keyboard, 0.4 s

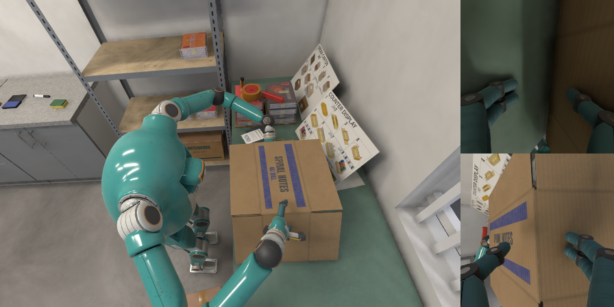R 131 808 352, 36 60 72, 0 77 -64, 80, tips 0 -49 145, 12 49 147, -12 48 146. L 131 975 683, 5 64 -77, 1 -77 -64, 71, tips 0 52 145, 12 -36 146, -12 -35 146. Base. Camera 1015, -7 78 63, 100 9 0

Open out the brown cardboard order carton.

R> d1 f10 s66 i18 e4 l3 middle 0 1 1 L> r32 s10 k8 q6 l3 z43 thumb 0 -2 1 index 0 -9 -2 middle 0 -10 -3
